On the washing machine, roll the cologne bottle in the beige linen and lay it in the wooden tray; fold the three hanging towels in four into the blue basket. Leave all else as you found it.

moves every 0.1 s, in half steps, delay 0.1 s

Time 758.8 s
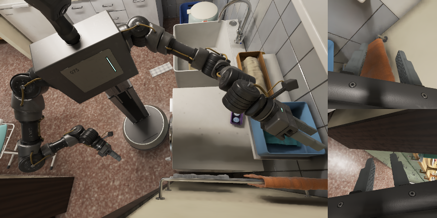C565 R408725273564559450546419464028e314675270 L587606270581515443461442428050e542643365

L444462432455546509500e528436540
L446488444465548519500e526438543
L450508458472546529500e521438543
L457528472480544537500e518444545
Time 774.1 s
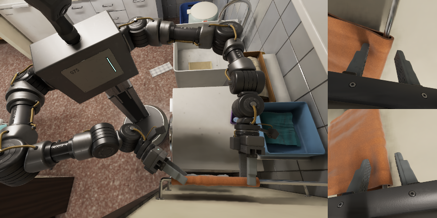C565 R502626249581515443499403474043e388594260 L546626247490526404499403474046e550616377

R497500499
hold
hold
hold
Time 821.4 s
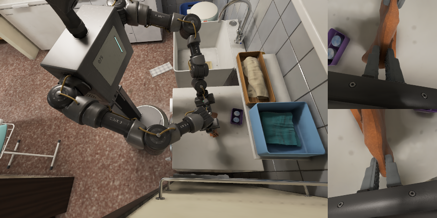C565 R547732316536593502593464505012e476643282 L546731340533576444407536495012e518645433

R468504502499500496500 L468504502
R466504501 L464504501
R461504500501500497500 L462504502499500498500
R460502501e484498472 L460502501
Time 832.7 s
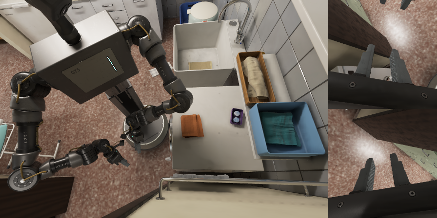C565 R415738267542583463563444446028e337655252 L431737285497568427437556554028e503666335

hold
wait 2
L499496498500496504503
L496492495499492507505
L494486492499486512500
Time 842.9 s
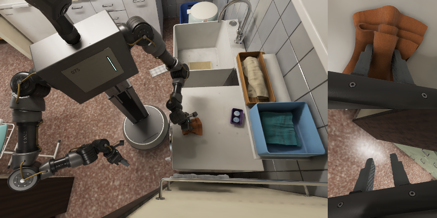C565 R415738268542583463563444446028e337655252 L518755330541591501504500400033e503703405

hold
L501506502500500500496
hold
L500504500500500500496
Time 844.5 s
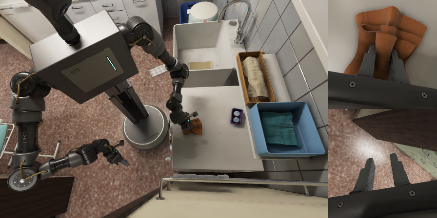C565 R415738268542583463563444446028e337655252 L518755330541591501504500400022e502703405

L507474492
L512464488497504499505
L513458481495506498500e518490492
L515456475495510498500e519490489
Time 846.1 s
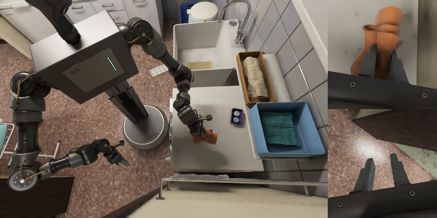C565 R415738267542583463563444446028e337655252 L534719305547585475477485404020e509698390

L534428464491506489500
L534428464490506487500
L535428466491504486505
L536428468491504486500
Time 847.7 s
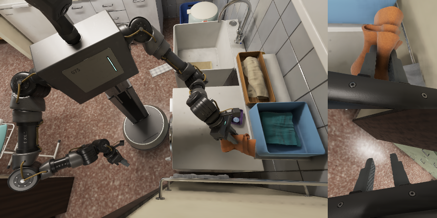C565 R415738267542583463563444446028e337655252 L558664285566562457460481411020e524678369

L530442493498504492500
L534446493499502494500
L542452496502500495500
L550454499505498496505
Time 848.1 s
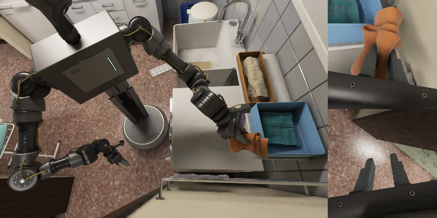C565 R415738267542583463563444446028e337655252 L564653283568558456457482411019e526673365

L561458503509498496500
L568462504514496496500
L569470506514496496500
L567478507514494496500
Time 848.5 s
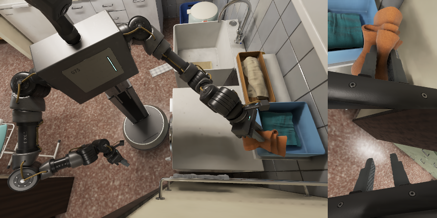C565 R415738267542583463563444446028e337655252 L575644283570559460458488410018e528666360

L561490509513492499500
L558498511509490500500
L554502517509486505500
L554504521508484507500
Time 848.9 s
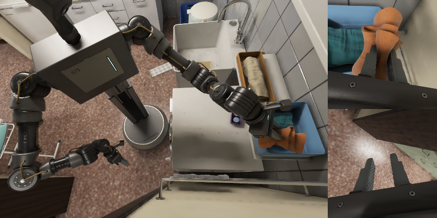C565 R415738267542583463563444446028e337655252 L588642285572561468463495407018e531659358

L548504524507480510500
L547508525506480513500
L540508524504480514500
L535508523504482514500
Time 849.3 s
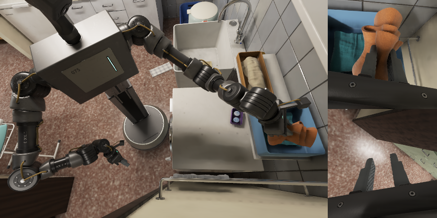C565 R415738267542583463563444446028e337655252 L597643289571567479474498403018e533653357

L529512520504482514500
L528518518505484515500
L525526515504486518500
L523532516505488520500
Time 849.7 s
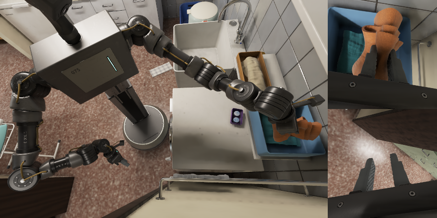C565 R415738267542583463563444446028e337655252 L604646293566574489485498401018e534647355

L518536516503488521500
L516536515502488519500
L512534512501490517500
L509532511503492516500
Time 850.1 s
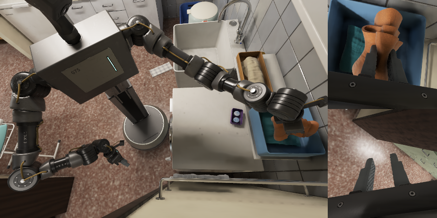C565 R415738267542583463563444446028e337655252 L608652295556583495492499400018e534643352

L507530510502494514500
L506528508501494513500
L503528507501496511500
L503526505500496509500
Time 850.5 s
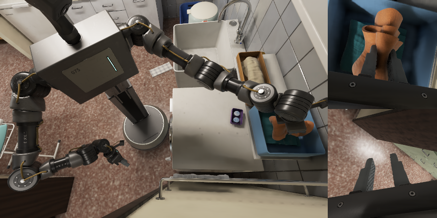C565 R415738267542583463563444446028e337655252 L610659297548588498496500400018e534640350

L500520504499498507500
L500514504501498506500
hold
L501500502501496502500
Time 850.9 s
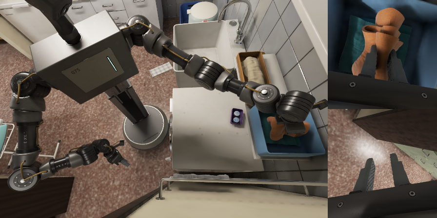C565 R415738267542583463563444446028e337655252 L610663298543590498497500400018e533639350

L500500500
hold
hold
hold
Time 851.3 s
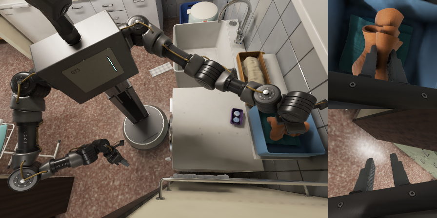C565 R415738267542583463563444446028e337655252 L610663298542591499498500400018e533638349

L498502501
L498506501
L500510500
L502514499501498502500
L502518499
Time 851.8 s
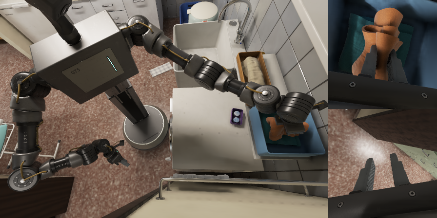C565 R415738267542583463563444446028e337655252 L610665298542591499498500400018e533639349

L499520498499498503500e494502492
L499520498e493506494
L500520500e496506495
L500518500
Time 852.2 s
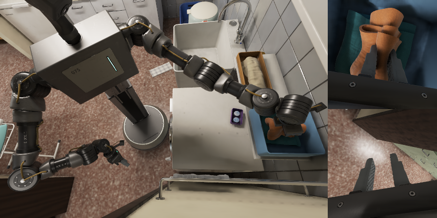C565 R415738267542583463563444446028e337655252 L610668298541591499499500400018e532639348

L499520503
L499520503
L500522504
L502522504
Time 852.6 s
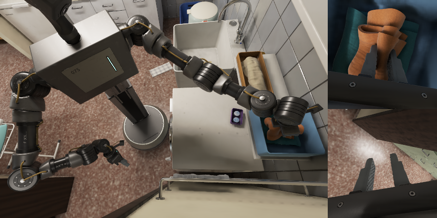C565 R415738267542583463563444446028e337655252 L610671298541591499499500400018e532641349

L502522504
L502520504
L500520504
L503518505
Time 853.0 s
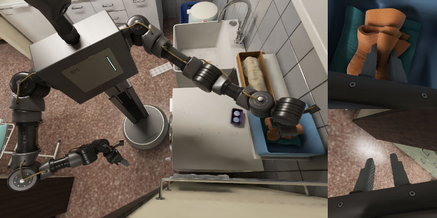C565 R415738267542583463562444446028e337655252 L610673298542591499499499400018e532643349

hold
hold
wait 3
L502508504
L502498504503500501500
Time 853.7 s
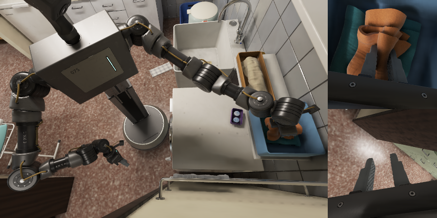C565 R415738267542583463562444446028e337655252 L610673298542591498499499400018e532643349

L499484503502500499500
L498470501502500495500
L497454497501500493500
L494444496500500491500
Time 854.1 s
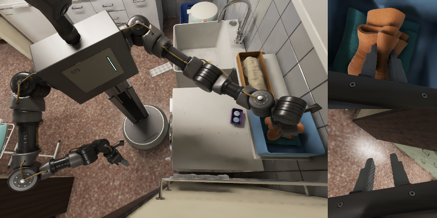C565 R416738267542583463563444446028e337655252 L610670298543590499498500400018e532643350

L493440494499502489500
L491444495499502487500
L490446493498502486500
L488448492499504483500
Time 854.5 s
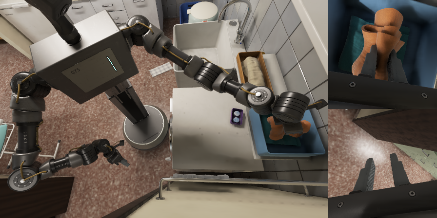C565 R415738267542583463563444446028e337655252 L609660297549587498497500400018e533642351

L483448488497508479500
L478450486495510476500
L473456484494512477500
L468464484494512478500
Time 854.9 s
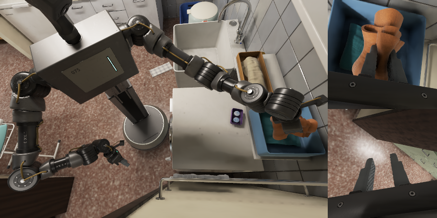C565 R416738267542583463563444446028e337655252 L606650295560580494493498400018e534645353

L463474482493514481500
L460480481494514483500
L455484479495516485500
L451486479496516486500
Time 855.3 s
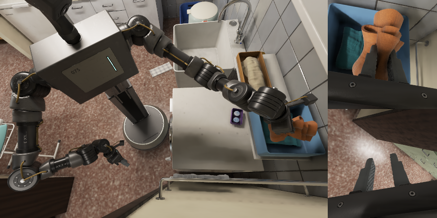C565 R415738267542583463563444446028e337655252 L599644292570570486484496401018e534651357

L445488477495516489500
L444490479495516489500
L442492480494516492500
L443498487495514494500e493522508
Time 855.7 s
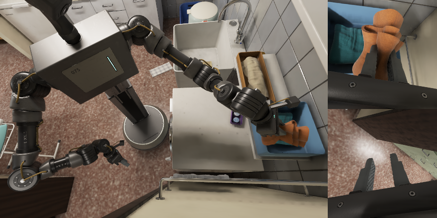C565 R415738267542583463563444446028e337655252 L589641288573564477474494404018e533656358

L440508490495512498500e492524506
L436520494495510503505e489530509
L432538496494510505500e483542510
L428550496494510507500e478548515
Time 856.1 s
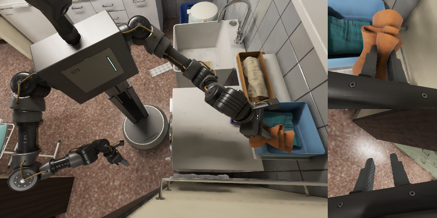C565 R415738267542583463563444446028e337655252 L577643286573561469467492406018e531661360

L426566497495510509500e475554518
L428570496495510509500e473554519
L437568496495508509500e474552521
L444562497495506509500e475546518
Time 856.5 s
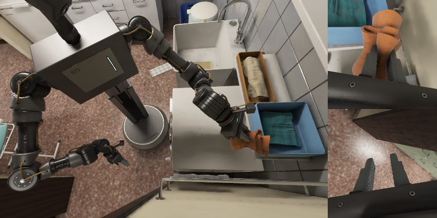C565 R415738267542583463563444446028e337655252 L563654285567564462462487409017e527670364

L458548500496506506500e481534515
L471534500498504505500e485524511
L487516500e492512506
Le494506501
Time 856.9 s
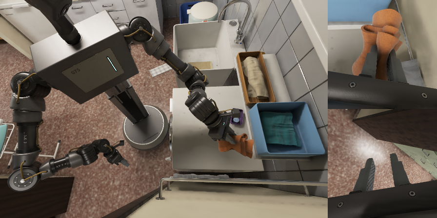C565 R415738267542583463563444446028e337655252 L555664285563566459459483410017e524677367

L498502501500502500500
L500500500
hold
hold
